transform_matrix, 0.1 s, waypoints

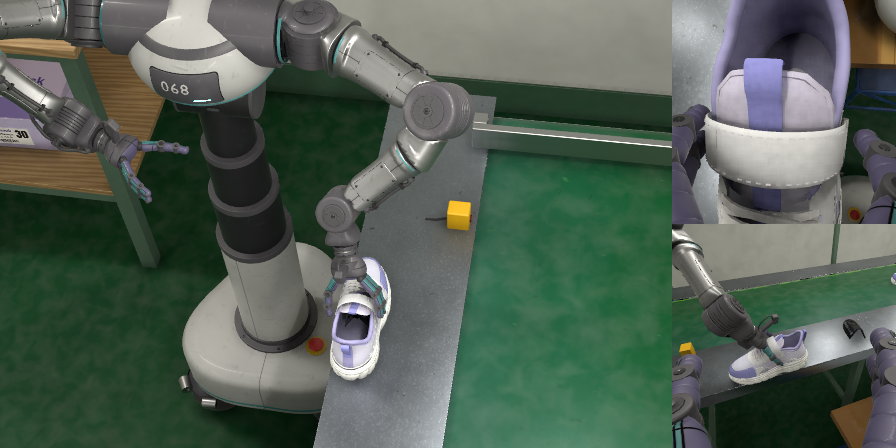R 261 0 303, 31 94 -17, 95 -30 3, 83, tips 0 -50 96, 8 49 97, -8 49 97. L 318 285 65, 55 19 -82, 3 -98 -21, 75, tips 0 43 96, 8 -43 97, -8 -43 97. Camera 1207 563 1577, -56 -18 -81, -19 98 -9
right matrix: 0.018 0.952 0.305 0.261 0.169 -0.304 0.938 0.000 0.986 0.034 -0.166 0.303; gripper: 0.083; thumb: 0.000 -0.050 0.096; index: 0.008 0.049 0.097; middle: -0.008 0.049 0.097
left matrix: 0.837 0.029 0.546 0.318 -0.089 -0.978 0.188 0.285 0.540 -0.206 -0.816 0.065; gripper: 0.075; thumb: 0.000 0.043 0.096; index: 0.008 -0.043 0.097; middle: -0.008 -0.043 0.097

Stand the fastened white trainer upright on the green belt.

left matrix: 0.841 0.028 0.540 0.318 -0.086 -0.979 0.185 0.285 0.534 -0.201 -0.821 0.065; gripper: 0.068; thumb: 0.000 0.041 0.096; index: 0.008 -0.038 0.097; middle: -0.008 -0.038 0.097
